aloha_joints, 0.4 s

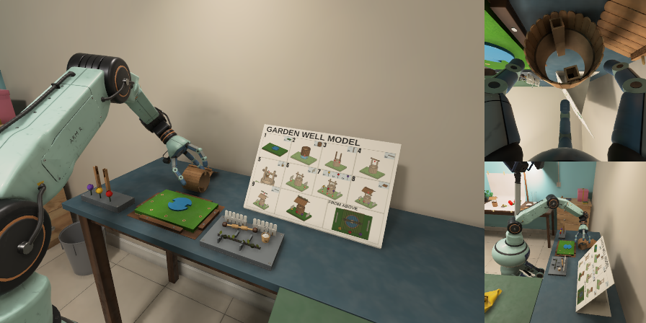R joints -20 45 69 -49 84 70, 557 21 89, -2 -76 -65, 85 -35 39, 108, tips 0 -76 147, 63 36 146, -33 19 146. Torso joints 184. Base. Camera -148 -398 454, 87 31 -37, 35 -94 4
[-0.348, 0.785, 1.199, -0.857, 1.466, 1.226, 0.76, 0.000, -0.076, 0.147, 0.063, 0.036, 0.146, -0.033, 0.019, 0.146, 0.184, 0.000, 0.000, 0.000]

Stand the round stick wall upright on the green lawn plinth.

[-0.403, 0.909, 1.104, -1.010, 1.646, 1.281, 0.76, 0.000, -0.076, 0.147, 0.063, 0.036, 0.146, -0.033, 0.019, 0.146, 0.184, 0.000, 0.000, 0.000]
